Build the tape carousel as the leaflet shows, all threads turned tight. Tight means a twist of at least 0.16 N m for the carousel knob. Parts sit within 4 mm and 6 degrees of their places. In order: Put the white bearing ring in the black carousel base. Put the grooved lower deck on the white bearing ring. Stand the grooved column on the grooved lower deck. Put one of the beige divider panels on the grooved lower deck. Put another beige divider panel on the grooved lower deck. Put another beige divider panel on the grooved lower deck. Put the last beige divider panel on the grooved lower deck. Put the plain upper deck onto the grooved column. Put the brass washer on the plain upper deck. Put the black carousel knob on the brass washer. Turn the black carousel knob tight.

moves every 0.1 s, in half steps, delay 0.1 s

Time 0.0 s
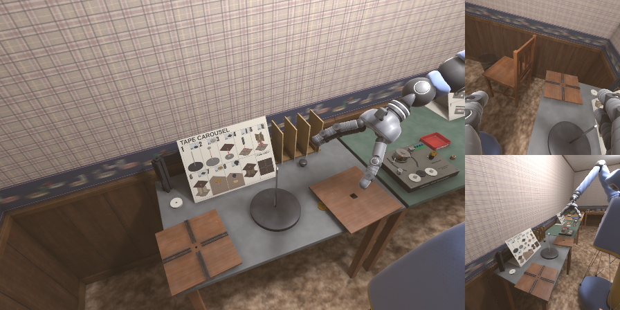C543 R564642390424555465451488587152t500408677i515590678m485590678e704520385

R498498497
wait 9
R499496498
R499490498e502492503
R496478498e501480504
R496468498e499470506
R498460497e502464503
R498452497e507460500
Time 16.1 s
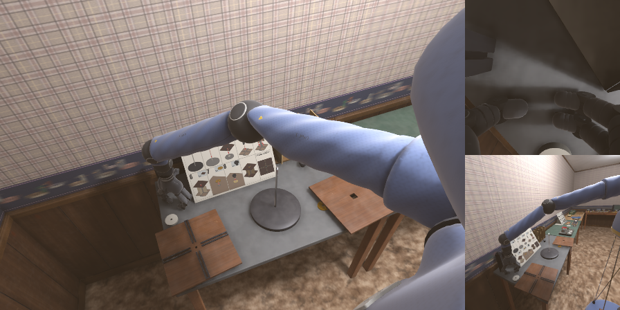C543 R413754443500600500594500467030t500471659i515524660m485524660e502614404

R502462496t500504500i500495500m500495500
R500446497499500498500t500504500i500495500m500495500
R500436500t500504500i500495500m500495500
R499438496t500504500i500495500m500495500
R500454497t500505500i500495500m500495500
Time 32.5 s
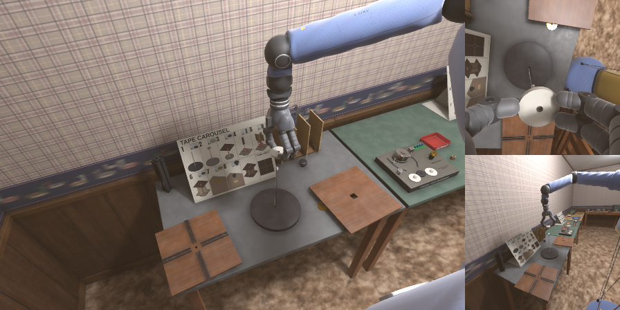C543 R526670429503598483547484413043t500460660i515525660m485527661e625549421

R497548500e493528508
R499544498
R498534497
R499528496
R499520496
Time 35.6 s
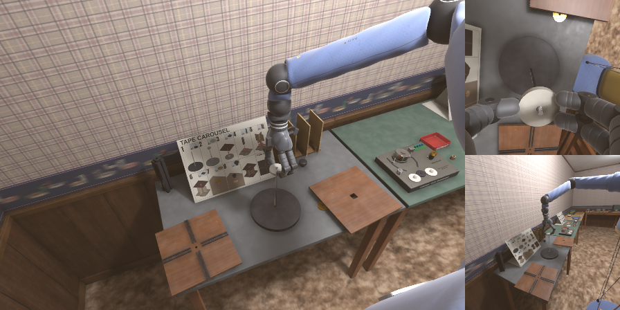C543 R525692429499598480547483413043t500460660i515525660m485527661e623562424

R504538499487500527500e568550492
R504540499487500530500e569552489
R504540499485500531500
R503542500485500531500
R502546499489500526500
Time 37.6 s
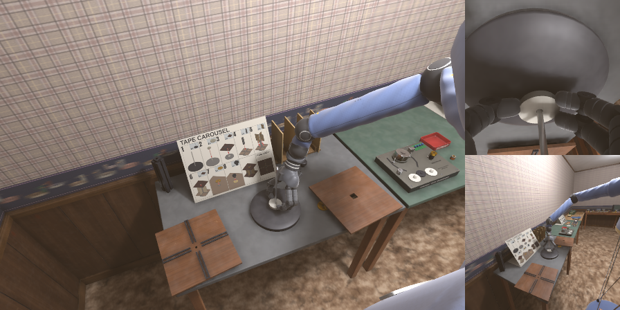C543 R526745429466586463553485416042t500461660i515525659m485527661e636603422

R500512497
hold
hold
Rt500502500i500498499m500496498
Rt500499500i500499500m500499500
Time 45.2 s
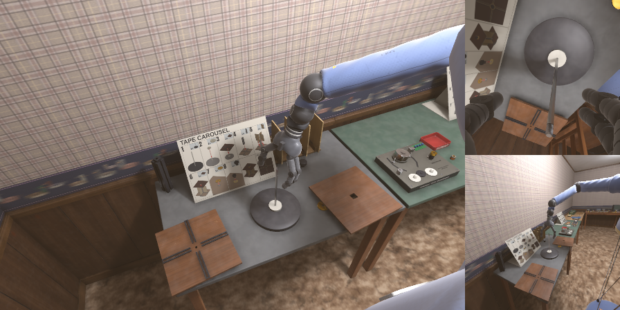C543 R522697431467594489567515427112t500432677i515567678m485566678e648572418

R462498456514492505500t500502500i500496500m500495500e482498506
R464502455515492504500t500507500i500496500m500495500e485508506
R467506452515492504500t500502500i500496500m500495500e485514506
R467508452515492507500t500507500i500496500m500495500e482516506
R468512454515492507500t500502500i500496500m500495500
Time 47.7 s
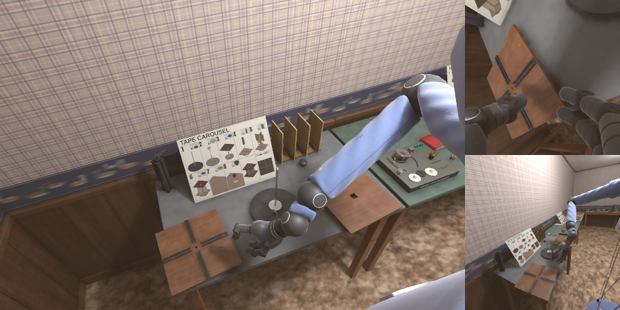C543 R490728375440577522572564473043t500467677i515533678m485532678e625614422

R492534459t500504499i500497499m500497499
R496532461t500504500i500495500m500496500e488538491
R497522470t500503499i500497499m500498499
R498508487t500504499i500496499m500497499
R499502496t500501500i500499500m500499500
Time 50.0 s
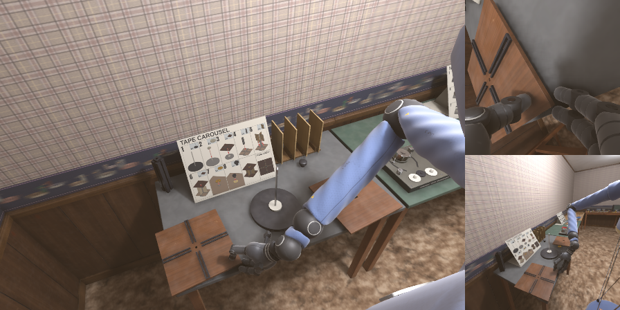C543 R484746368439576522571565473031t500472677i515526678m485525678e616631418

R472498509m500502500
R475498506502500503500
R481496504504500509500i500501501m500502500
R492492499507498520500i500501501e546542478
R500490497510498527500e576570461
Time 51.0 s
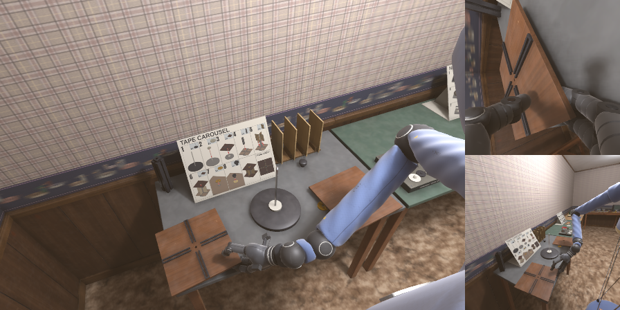C543 R477742371422555528552583481034t500472677i515528679m485529678e628649408

R485488503505500514500t500508497i500492497m500493498
R491484502506500515500t500515495i500486496m500487496
R500480497506500518500t500515495i500486496m500487496
R505478494507500520500t500517493i500484495m500484495
R505478494509502518500t500513494i500487495m500487495
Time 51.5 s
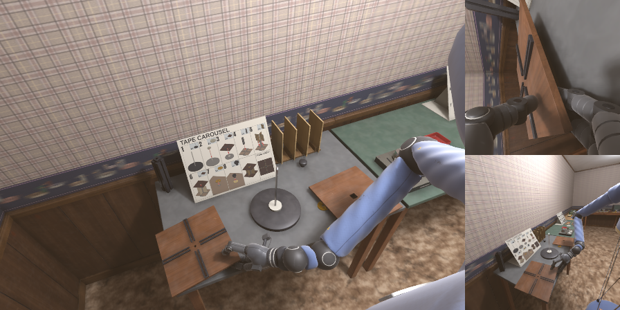C543 R475739372415542531540591485011t500486672i515517676m485521676e631656403

R504486495t500510497i500489497m500488497
Rt500505499i500494499m500493499
R500496500501500502500t500500502i500499501m500498501
Rt500502499i500497499m500496499
Rt500512495i500489496m500488496
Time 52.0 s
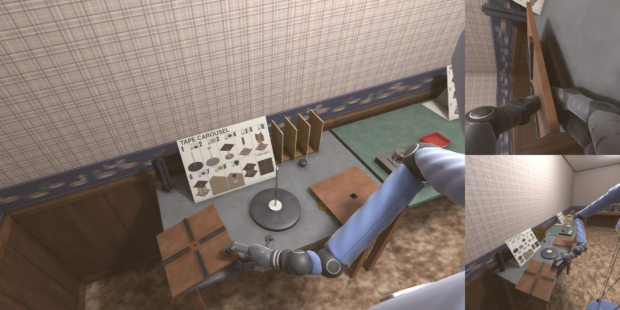C543 R476736371412534533532594489006t500487673i515515676m485518676e633660400

R499496496t500519489i500483492m500481492
R502488496503500508500
R504478495506500518500t500521489i500481492m500480492
R506472495509500526500
R506466495511500529500
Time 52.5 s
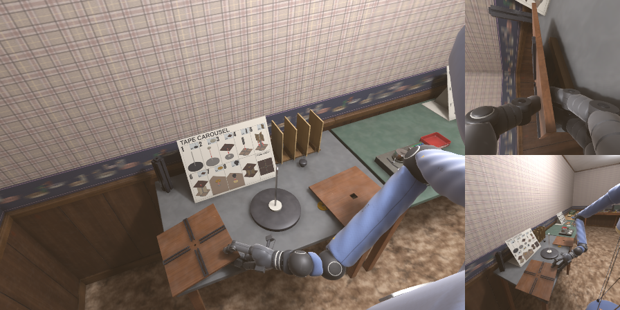C543 R476734371410528533526596491004t500489673i515514676m485516676e634662399

R506458495512500533500m500482493e505528476
R505456494513500535500e498530477
R504454495513500535500t500524486i500483493m500484494e497532475
R504450495513500535500e494534475
R504444495513502535500t500527484i500484494m500486495e491532477
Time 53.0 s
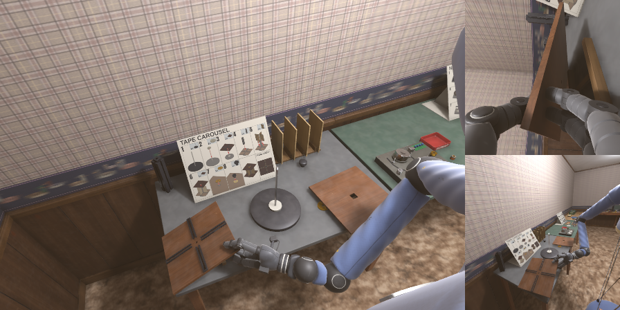C543 R477723371406499534499600500006t500485675i515512675m485514675e635669393

R502442493515500536500e498540467
R501444494515500536500e508548454
R502444496513500538500e511550447
R502452496511500532500e507546452
R502464499511500524500e498534467
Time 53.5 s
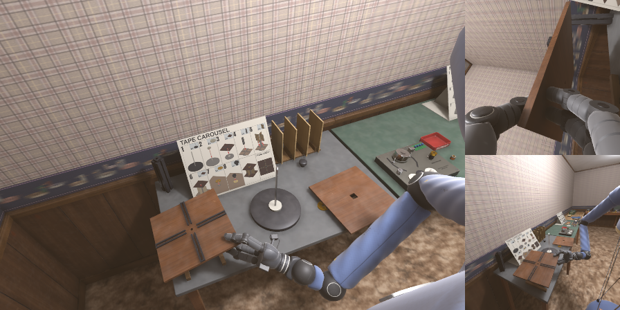C543 R479708370411469532471595511006t500485675i515513675m485514675e637678385

R500478500506500515500e493520483
Re491510492
Rt500528484m500487496
hold
R500492497
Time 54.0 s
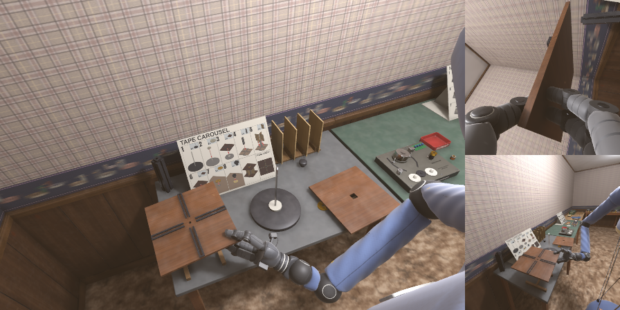C543 R479704370414459531462591514006t500485675i515513675m485514675e637681381

R508478501
R522462509502502506500
R539444519502504506500
R554434522502506506500t500528483i500484495e550462513
R566430528502508506500e558456512
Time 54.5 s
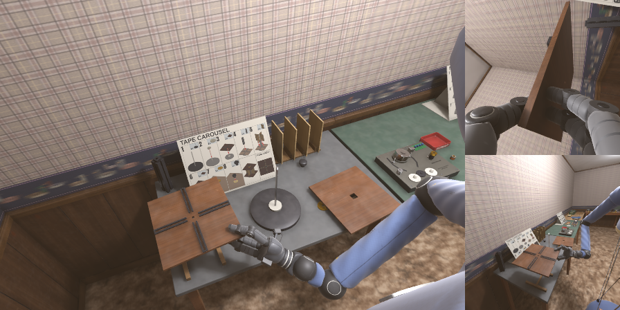C543 R484697373415459532462591514006t500485675i515513675m485514675e643677383

R571430532500510507500e564458505
R573434535500512507500e579466486
R576438536500512507500e590470473
R582444537502510506500
R582448537502512506500
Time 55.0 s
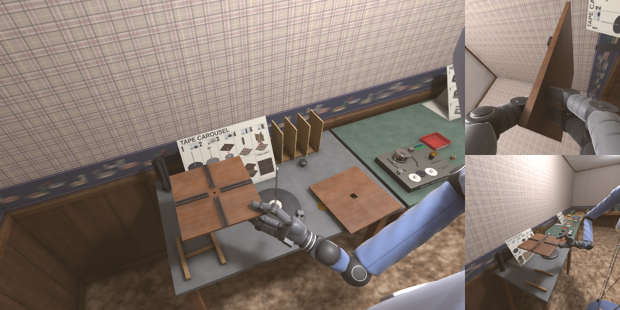C543 R503680382418460541463591516007t500485675i515514676m485515676e663665382

R584452540500512507500
R587458540500512507500
R588464542502510506500t500529482m500487496e577460463
R590472541502510506500e571460462
R590482541502510506500
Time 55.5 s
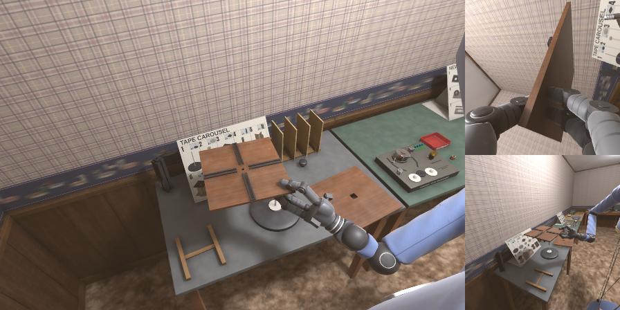C543 R527670394423460549464591518006t500485675i515514676m485515676e685652376

R589492543502510506500e559466462
R583510541502508506500e549478462
R575524534502506506500
R555530527e519500476
R533530518e514512475
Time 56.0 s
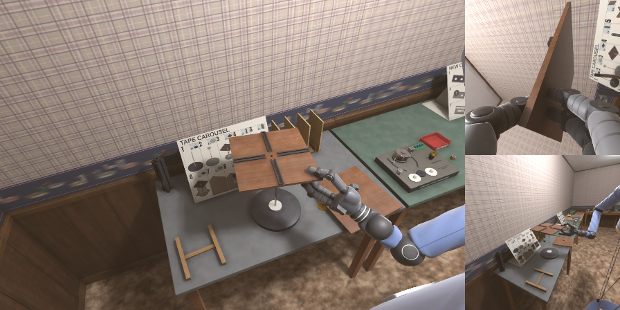C543 R550671405427459555464591520007t500485675i515514676m485515676e700642367

R515518507
R503504500
Rm500488497
hold
R498494497504500505500
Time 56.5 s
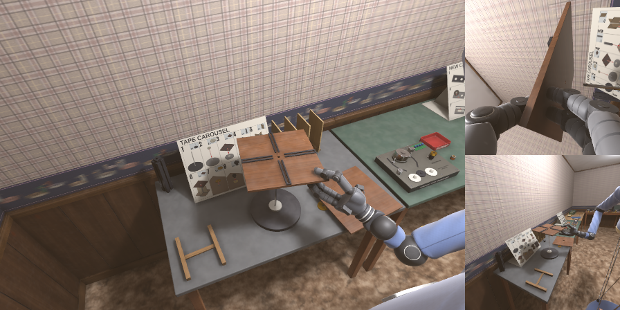C543 R555676408427459555464591520007t500485675i515514676m485515676e702643364

hold
R498502497
R494516499
R494526499505500504500t500529481i500484494
R494530499
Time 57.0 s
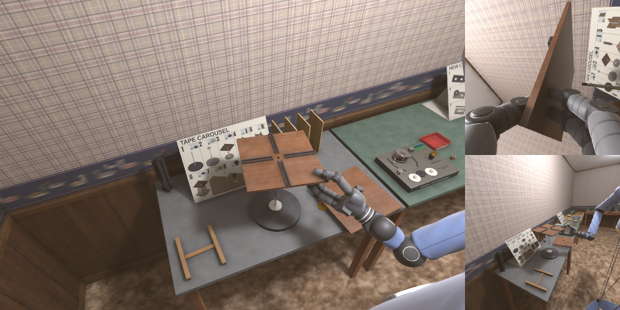C543 R554678408428458555463591520007t500486675i515514676m485515676e701644364

R494526499e497526485
R496520498e505522479
R500512497502502503500e504516485
Re500512493
R497498500
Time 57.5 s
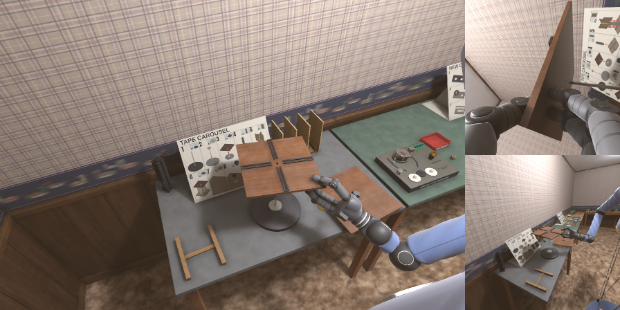C543 R554685408427458555464591521007t500486675i515515676m485516676e699650361

R496496498
hold
hold
hold
R499494496
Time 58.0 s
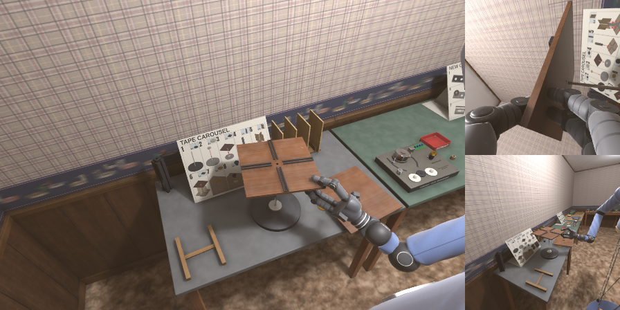C543 R554685408428458555464591521007t500486674i515515676m485516676e699650360

hold
hold
hold
R499500498
R499504498
R498508497
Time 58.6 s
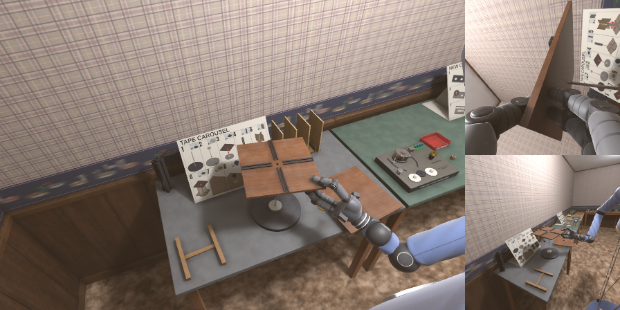C543 R554686408428458555464591521007t500486674i515515676m485516676e699651360

R496508498
R498512497t500530481i500483495
R499516498
R499520498
R499518498e497516490
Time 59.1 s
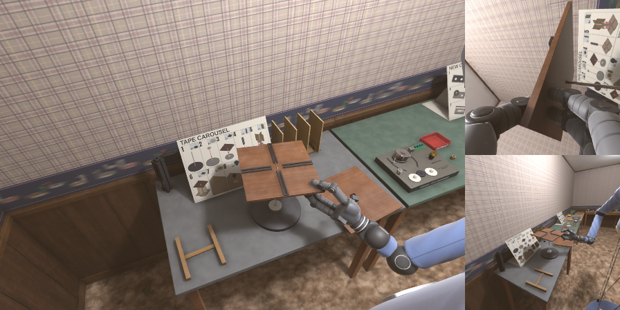C543 R554690408428458555464591521007t500486674i515515676m485516677e698653360

R499508498e501510492
Re501506494
R498496497
hold
hold
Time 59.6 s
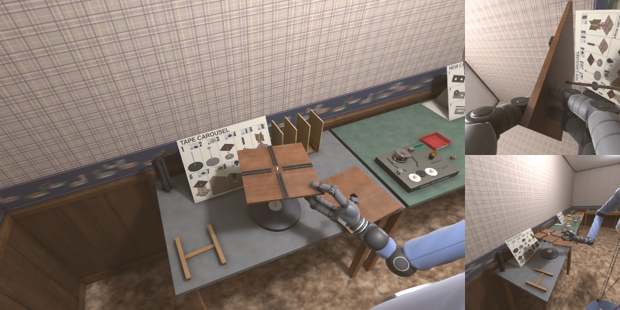C543 R554693408428458555464591521007t500486674i515515677m485516677e697655358

R499494498504500502500
R499494498503500500500t500527482i500485495m500489497
R498494497502500499500t500523486i500488497m500493499
R499496496498502494500t500516491i500492498m500495499
R500496497500502493500t500506498i500497500m500498500
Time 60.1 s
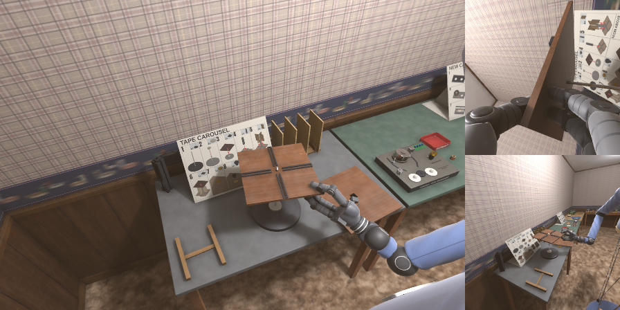C543 R554693408427461555466592520007t500486674i515516677m485517677e698654358

R500496497502500496500t500499500i500500499m500499500
R498496497502500499500t500498500i500500499m500500499
R498496497500500497500t500501499i500498499m500498499
R499498498500502497500t500500499i500499500m500500499
R499498498501502494500t500495500i500502500m500503500
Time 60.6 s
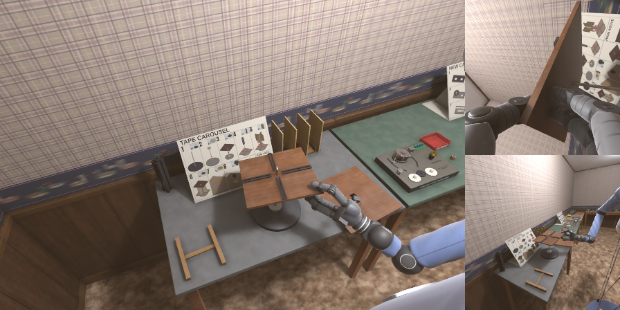C543 R554693407425466557472594519014t500484675i515519677m485520677e700651359

R498500497497500492500t500490501i500506500m500506500
R497506500494500489500i500507501m500507501
R496520501489500481500t500494501i500507501m500505501
R494534502482500476500i500503501m500501501
R494540502479500471500
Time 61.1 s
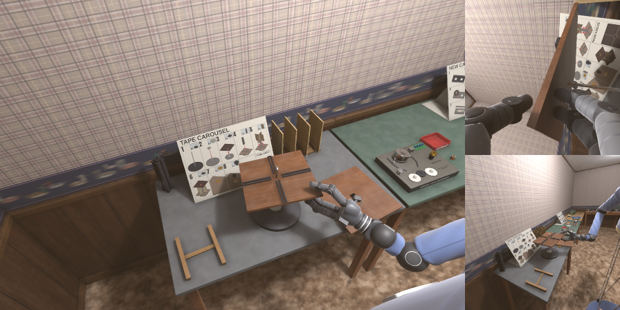C543 R553697408422478559483598513030t500474676i515527678m485527678e703646359

R494542502477500469500i500499500
R494540502477500469500i500498500
R495542504477500469500
R492542503477500469500
R492542503476500471500
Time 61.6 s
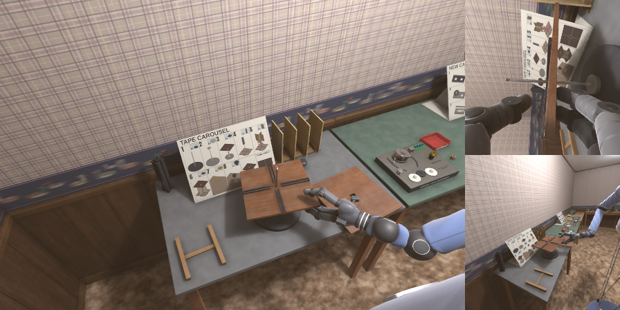C543 R552710409421511560509599494031t500473676i515527678m485526679e707637361

R492540503477500472500
R494542502480500473500
R495540504481500474500e495478521
R494540502482500476500
R492538503483500477500
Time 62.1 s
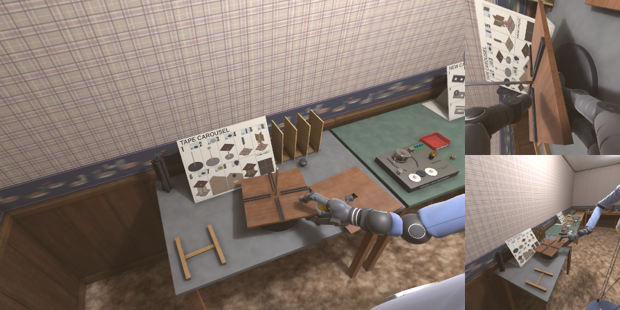C543 R550723410428540556532592476031t500473676i515527679m485527679e707632364

R494538502483498477500
R494538502483498477500
R494538502482500479500
R492534503483500480500
R495532504487500482500i500498499
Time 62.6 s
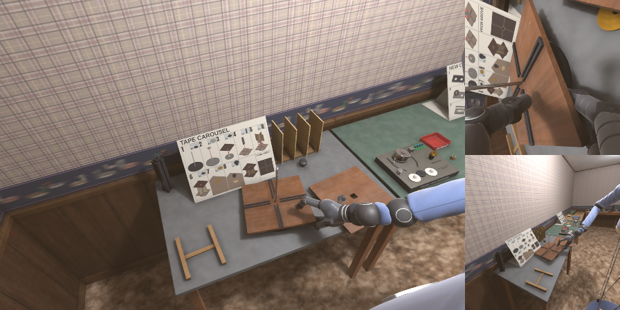C543 R549735411437561548549579463031t500473676i515527679m485526679e703631370

R497528502490500487500i500499499m500499499
R497522500494500492500
R498520497495500494500m500499499
R498520497495500494500m500499500
hold
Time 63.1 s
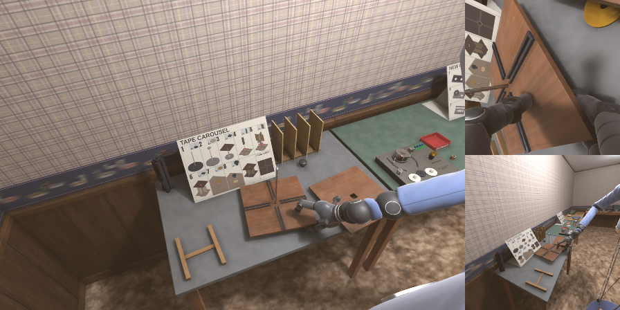C543 R548742412443569544555572458030t500473676i515525678m485526678e699633373

hold
R499498498t500500501i500500501
hold
hold
hold
R512496486
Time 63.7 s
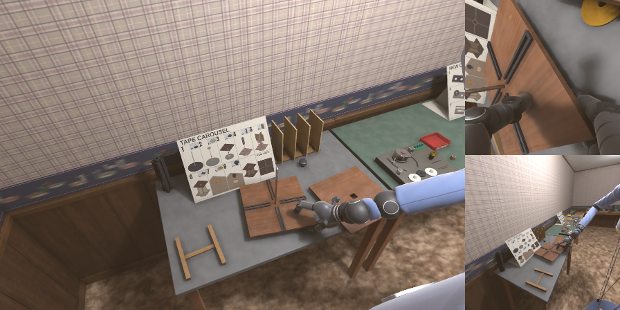C543 R548743412443570543556571458031t500473677i515526679m485526678e698634374

R527496475
R536496468
R536496468
R537496470
R536494471e524470485
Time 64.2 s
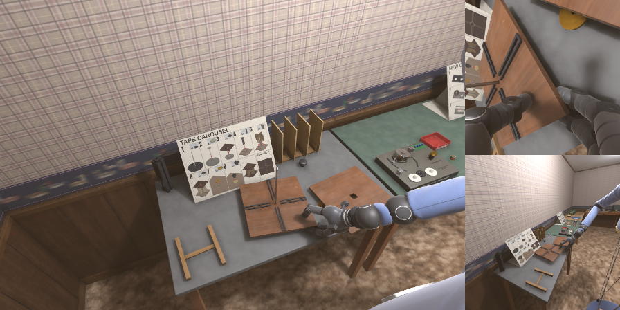C543 R556743406444571543556571457030t500473677i515526679m485525678e703630370

R536484471499500498500m500501500
R531472472498500497500
R528464474495500494500
R520462480495500494500
R512474489
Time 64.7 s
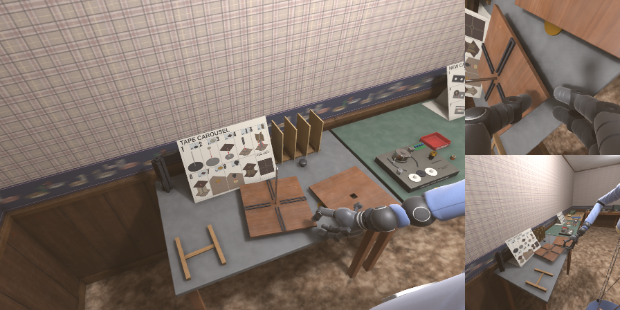C543 R565737399446573541558568456030t500473677i515526679m485526678e710621366

hold
hold
hold
hold
R499496498
R497484500t500499499
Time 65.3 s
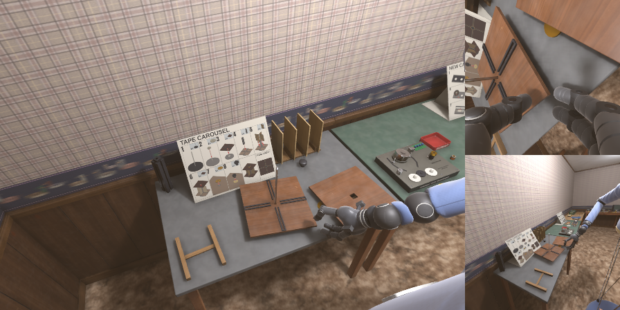C543 R566736398446574541559567455030t500473677i515526679m485526678e711618365

R494462499
R487436502i500501499m500501500
R473414507t500499500
R456406515t500498500i500502499m500502500
R443406520i500502500
